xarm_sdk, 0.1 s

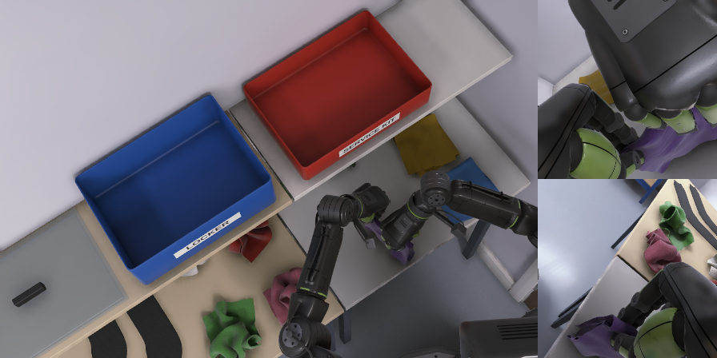R 414 -102 128, 1 -5 -100, -6 100 -5, 0, tips 15 31 123, 21 46 124, 5 46 125, -13 47 122, -27 49 110. L 512 -92 127, -1 -1 -100, -6 100 -1, 0, tips 17 -34 124, 21 -48 125, 5 -45 124, -12 -47 121, -27 -48 109. Base. Camera 51 321 1932, 36 -13 -92, -55 -83 -10
right.set_servo_cartesian([414.2, -101.8, 127.9, -176.9, 0.5, -176.4])
right.set_gripper_position(0)
right.move_thumb(15.3, 31.1, 123.4)
right.move_index(20.6, 45.9, 124.1)
right.move_middle(5.4, 46.0, 125.2)
right.move_ring(-12.8, 47.1, 121.8)
right.move_little(-27.1, 49.2, 109.7)
left.set_servo_cartesian([512.3, -92.3, 127.4, -179.7, -0.4, -176.3])
left.set_gripper_position(0)
left.move_thumb(16.5, -33.7, 123.8)
left.move_index(21.5, -47.8, 124.8)
left.move_middle(4.9, -44.8, 124.3)
left.move_ring(-12.4, -46.7, 121.1)
left.move_little(-27.2, -48.5, 109.2)
base.move(0.0, 0.0, 0.0)

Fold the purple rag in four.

right.set_servo_cartesian([406.6, -107.0, 143.1, -174.3, 0.5, -171.9])
right.move_thumb(18.3, 60.7, 111.2)
right.move_index(18.4, 30.2, 116.6)
right.move_middle(5.0, 37.4, 120.4)
right.move_little(-27.0, 49.2, 109.7)
left.set_servo_cartesian([504.6, -89.2, 143.3, -178.9, -0.4, -171.7])
left.move_thumb(19.1, -64.9, 109.7)
left.move_index(18.4, -29.5, 115.7)
left.move_middle(4.5, -38.7, 120.9)
left.move_ring(-12.3, -47.5, 121.1)
left.move_little(-27.1, -48.5, 109.2)
base.move(-0.1, 0.0, 0.0)
